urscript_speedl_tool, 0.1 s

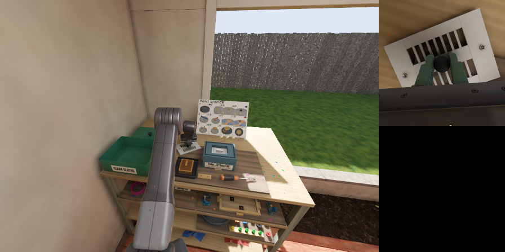R -11 692 869, -6 93 36, 99 0 17, 25. Camera 1577, 0 52 86, 100 0 0

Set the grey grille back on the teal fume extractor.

speedl(in_tool([0.007, -0.001, -0.013, 0.00, 0.00, 0.00]), a=5)
rq_move(255)
